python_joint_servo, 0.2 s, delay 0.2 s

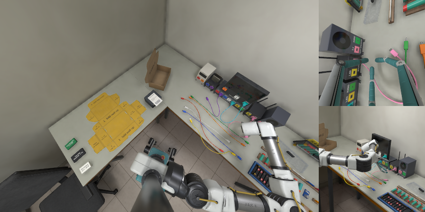R joints 112 80 -104 103 -129 79 79, 608 -580 68, 42 -52 -74, -45 59 -67, 25, tips 0 -19 199, 16 9 200, -16 10 199. Torso joints 232. Base. Camera 162 13 930, 34 16 -93, 42 -91 -1
arm.servo_j([1.962, 1.394, -1.807, 1.793, -2.252, 1.376, 1.386])
arm.gripper.move(0.025)
arm.move_thumb(0.000, -0.019, 0.199)
arm.move_index(0.016, 0.009, 0.200)
arm.move_middle(-0.016, 0.010, 0.199)
torso.move(0.232)
base.move(0.000, 0.000, 0.000)

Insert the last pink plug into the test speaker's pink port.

arm.servo_j([1.935, 1.313, -1.869, 1.844, -2.327, 1.621, 1.758])
arm.move_index(0.016, 0.009, 0.199)
torso.move(0.233)
